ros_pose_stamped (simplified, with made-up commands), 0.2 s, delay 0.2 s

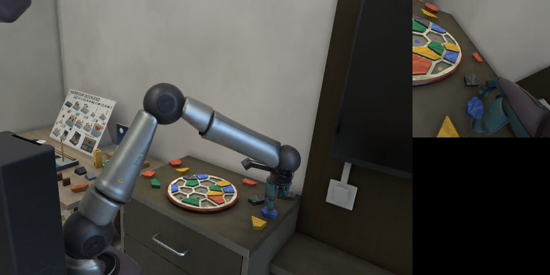R 521 -299 36, 0 0 -100, 95 31 0, 57, tips 15 11 124, 24 83 125, 6 83 125, -10 41 66, -21 39 60. Base. Camera -351 -512 548, 84 44 -32, 48 -87 6
pose: {position: {x: 0.5213, y: -0.2991, z: 0.0358}, orientation: {x: 0.586, y: 0.810, z: 0.000, w: 0.000}}
gripper: {position: 0.0568}
thumb: {thumb_x: 0.0153, thumb_y: 0.0110, thumb_z: 0.1242}
index: {index_x: 0.0235, index_y: 0.0829, index_z: 0.1254}
middle: {middle_x: 0.0060, middle_y: 0.0828, middle_z: 0.1250}
ring: {ring_x: -0.0096, ring_y: 0.0405, ring_z: 0.0657}
little: {little_x: -0.0213, little_y: 0.0392, little_z: 0.0597}
base: {forward: 0.0000, left: 0.0000, turn_left: 0.000}

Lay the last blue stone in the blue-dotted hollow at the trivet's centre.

pose: {position: {x: 0.5217, y: -0.2986, z: 0.0182}, orientation: {x: 0.586, y: 0.810, z: 0.000, w: 0.000}}
thumb: {thumb_x: 0.0153, thumb_y: 0.0113, thumb_z: 0.1242}
index: {index_x: 0.0235, index_y: 0.0830, index_z: 0.1254}
middle: {middle_x: 0.0060, middle_y: 0.0826, middle_z: 0.1249}
ring: {ring_x: -0.0097, ring_y: 0.0404, ring_z: 0.0657}
little: {little_x: -0.0211, little_y: 0.0393, little_z: 0.0598}
